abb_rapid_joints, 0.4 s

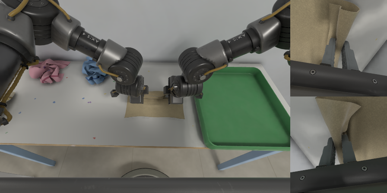R joints 100 16 -123 121 -56 -36 97, 513 -108 38, 49 14 -86, -87 1 -49, 15. L joints 100 2 -122 112 -56 -31 102, 515 17 38, 48 -16 -86, 87 -2 49, 14. Torso joints 644. Base. Head 0 55. Camera 122 0 569, 57 0 -82, 0 -100 0
T_ROB_R: MoveAbsJ [99.8,16.1,-122.7,120.6,-55.7,-36.5,97.4], vmax, fine, tool0;
T_ROB_R: g_MoveTo 14.6;
T_ROB_L: MoveAbsJ [100.5,2.0,-121.7,111.8,-55.8,-31.5,102.3], vmax, fine, tool0;
T_ROB_L: g_MoveTo 14.4;
Set_torso [643.9];
Set_base [0.0,0.0,0.0];
Set_head [0.1,54.9];

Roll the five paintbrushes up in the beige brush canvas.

T_ROB_R: MoveAbsJ [101.0,16.3,-120.6,117.4,-56.6,-23.7,96.6], vmax, fine, tool0;
T_ROB_R: g_MoveTo 13.5;
T_ROB_L: MoveAbsJ [101.0,2.6,-119.3,108.6,-56.7,-19.8,100.6], vmax, fine, tool0;
T_ROB_L: g_MoveTo 12.8;
